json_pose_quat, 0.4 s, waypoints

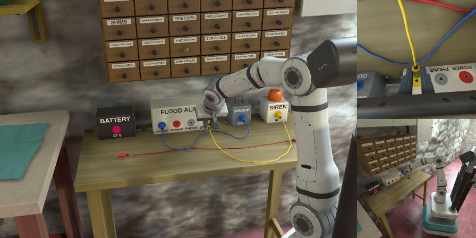R 592 -111 52, 46 -29 -84, 54 84 0, 13. Base. Camera -293 785 694, 69 -58 -44, -66 -75 -3
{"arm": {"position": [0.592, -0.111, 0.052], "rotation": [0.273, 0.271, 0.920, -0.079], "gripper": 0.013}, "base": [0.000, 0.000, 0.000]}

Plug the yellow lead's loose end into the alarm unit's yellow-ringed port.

{"arm": {"position": [0.595, -0.116, 0.049], "rotation": [0.271, 0.286, 0.915, -0.083], "gripper": 0.000}}
